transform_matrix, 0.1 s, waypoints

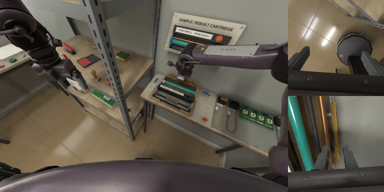R 665 -258 962, 54 -31 -79, 69 -38 62, 28. L 426 315 1113, 0 0 -100, 0 -100 0, 110. Base. Camera 129 2 1451, 59 0 -80, 1 -100 0
right matrix: 0.487 0.687 0.539 0.665 0.873 -0.380 -0.305 -0.258 -0.005 0.619 -0.785 0.962; gripper: 0.028
left matrix: 1.000 0.000 -0.002 0.426 0.000 -1.000 -0.002 0.315 -0.002 0.002 -1.000 1.113; gripper: 0.110
base: 0.000 0.000 0.000

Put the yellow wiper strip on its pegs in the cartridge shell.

right matrix: 0.492 0.689 0.532 0.693 0.871 -0.390 -0.299 -0.276 0.001 0.611 -0.792 0.922; gripper: 0.014
left matrix: 1.000 0.000 -0.001 0.426 0.000 -1.000 -0.001 0.314 -0.001 0.001 -1.000 1.113
